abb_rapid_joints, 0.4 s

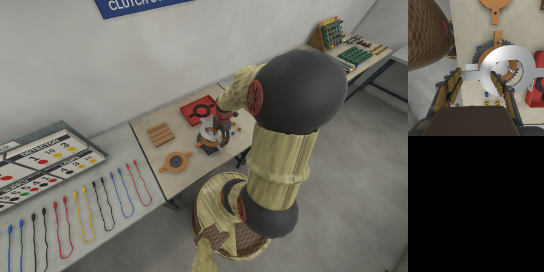R joints 28 -13 33 122 -1 39 -117, 340 -164 169, -2 0 -100, 100 -1 -2, 74. Torso joints 253. Camera 32 151 880, 44 -29 -85, -55 -83 0
MoveAbsJ [27.8,-13.3,33.5,121.8,-0.5,38.7,-117.1], vmax, fine, tool0;
g_MoveTo 74.3;
Set_torso [252.7];

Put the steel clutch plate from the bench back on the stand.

MoveAbsJ [27.7,-10.7,35.7,121.0,-0.3,35.0,-116.6], vmax, fine, tool0;
g_MoveTo 59.7;
